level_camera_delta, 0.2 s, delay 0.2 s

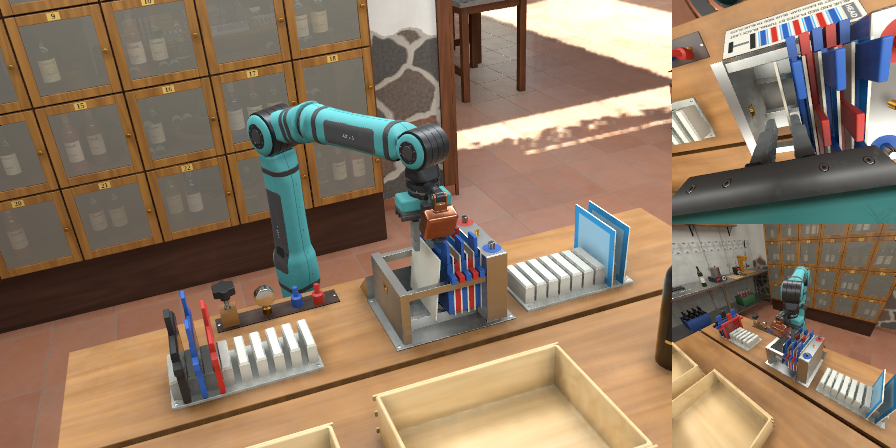R 104 744 1288, -6 100 -1, 96 6 27, 20. Base. Camera 1829, -5 46 88, 99 12 0

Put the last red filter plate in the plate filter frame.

R467458489500500500500 B500500500
